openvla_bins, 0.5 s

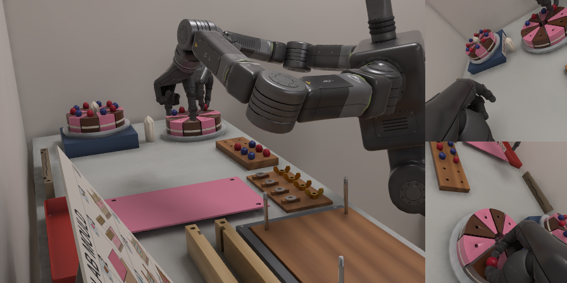R -26 -115 1844, 7 96 28, -46 28 -85, 6, tips 15 32 124, 16 59 125, 7 45 62, -10 43 56, -22 42 51. L -79 -70 1432, 7 96 28, 67 16 -73, 53, tips 15 -1 124, 15 -93 125, 6 -44 74, -10 -40 66, -21 -39 59. Base. Camera 1337, -7 -96 -28

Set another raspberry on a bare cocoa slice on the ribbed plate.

128 130 129 128 128 128 19 127 119 130 127 137 131 128 128 128 128 128 128 128 128 128 128 128 128 128 128 128 140 128 128 128 128 128 128 128 128 128 128 128 128 128 128 128 128 128 128
